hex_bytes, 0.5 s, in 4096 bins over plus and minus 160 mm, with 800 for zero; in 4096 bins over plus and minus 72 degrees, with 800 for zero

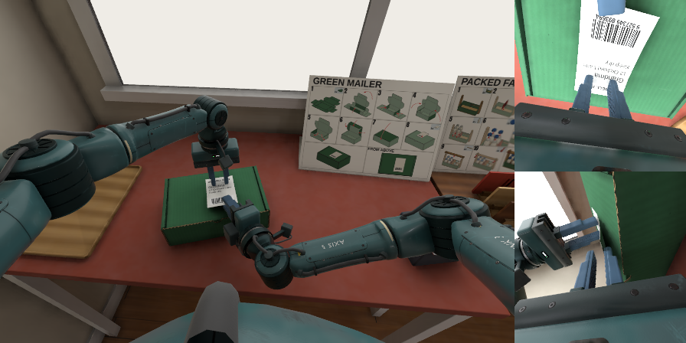R -71 468 367, -50 20 85, 4 98 -21, 14. L -103 478 458, -1 100 0, -98 -1 -20, 24. Base. Head -8 44. Camera 570, 0 70 72, 100 0 0

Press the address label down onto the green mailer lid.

7F67BC49B800800800820906804741800800800C82800800800800800
